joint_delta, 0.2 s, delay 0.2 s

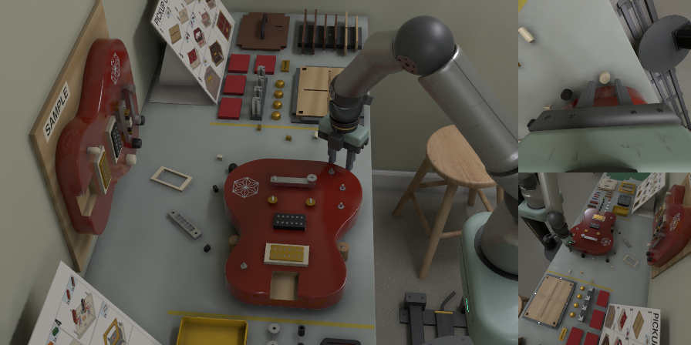R joints 9 37 -36 117 35 38 52, 398 -276 49, 0 1 -100, -87 50 1, 36. Torso joints 506. Base. Camera 458 931 1207, 8 -70 -70, -100 -10 -2

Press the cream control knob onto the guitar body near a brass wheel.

R509511511500510488492500
